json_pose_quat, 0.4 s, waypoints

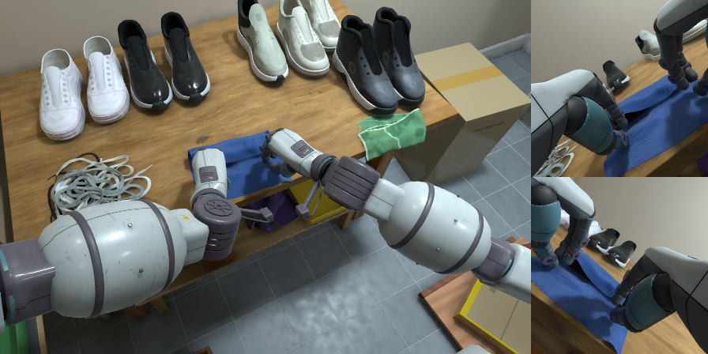R 624 -28 794, 47 10 -88, 86 17 48, 5, tips 22 45 153, 30 70 154, 6 71 154. L 642 116 794, 45 -8 -89, -87 18 -45, 5, tips 21 -44 154, 30 -70 154, 6 -70 155. Base. Camera 169 220 1495, 50 -25 -83, -43 -90 1
{"right": {"position": [0.624, -0.028, 0.794], "rotation": [0.154, 0.617, 0.747, 0.191], "gripper": 0.005, "thumb": [0.022, 0.045, 0.153], "index": [0.030, 0.070, 0.154], "middle": [0.006, 0.071, 0.154]}, "left": {"position": [0.642, 0.116, 0.794], "rotation": [0.150, -0.617, 0.752, -0.178], "gripper": 0.005, "thumb": [0.021, -0.044, 0.154], "index": [0.030, -0.070, 0.154], "middle": [0.006, -0.070, 0.155]}, "base": [0.000, 0.000, 0.000]}

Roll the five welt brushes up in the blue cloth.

{"right": {"position": [0.624, -0.028, 0.793], "thumb": [0.022, 0.046, 0.153], "middle": [0.005, 0.071, 0.155]}, "left": {"position": [0.642, 0.116, 0.791], "rotation": [0.150, -0.617, 0.752, -0.180], "gripper": 0.004, "thumb": [0.021, -0.045, 0.153]}}
